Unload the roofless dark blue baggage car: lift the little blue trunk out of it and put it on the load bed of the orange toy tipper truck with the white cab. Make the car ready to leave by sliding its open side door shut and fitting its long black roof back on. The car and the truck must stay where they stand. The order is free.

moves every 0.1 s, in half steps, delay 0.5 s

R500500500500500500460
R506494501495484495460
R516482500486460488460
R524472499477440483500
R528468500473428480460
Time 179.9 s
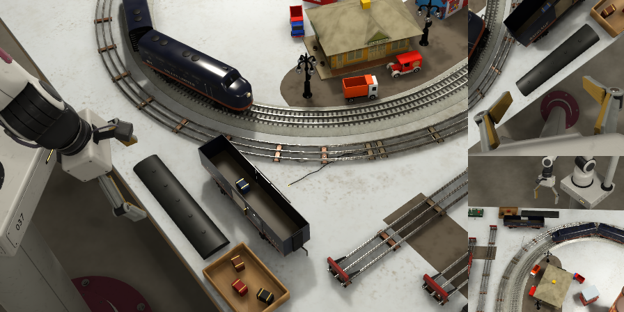C550 R426726427533592520515516403144

R530466500469422478460
R532466499469420478460
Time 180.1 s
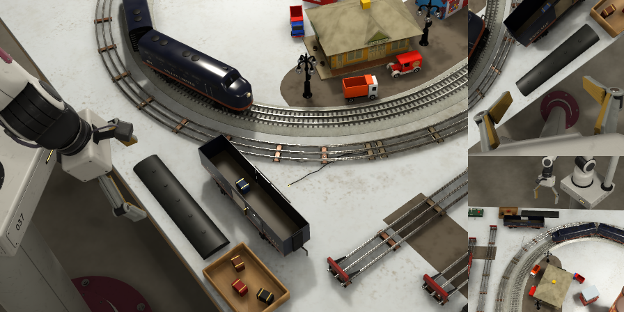C550 R426726427533592521515516403144

R534468499469420478460
R534470499469420478460
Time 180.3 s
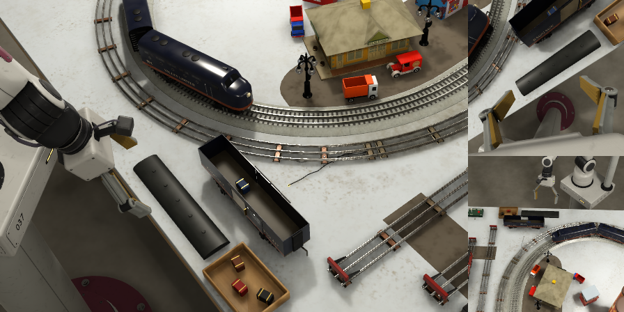C550 R427724427534592521527512404125

R538472499469420478460
R538476501469420480474
